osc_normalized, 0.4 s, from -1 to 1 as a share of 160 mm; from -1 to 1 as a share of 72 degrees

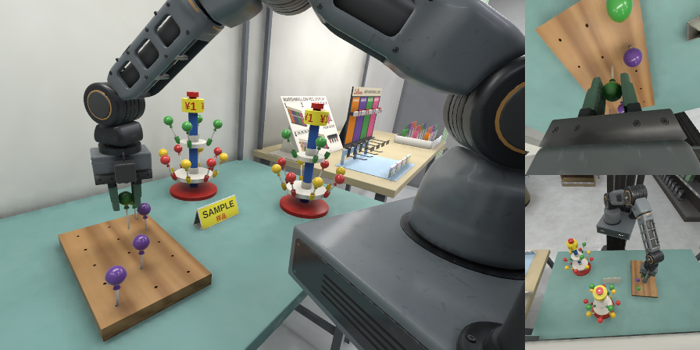R 481 378 118, 6 0 -100, 5 -100 0, 27. Base. Camera -72 400 365, 81 -49 -34, -49 -87 7

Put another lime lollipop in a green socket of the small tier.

[-0.042, -0.546, 0.217, -0.014, 0.102, -0.142, 0.54, 0.000, 0.000, 0.000]
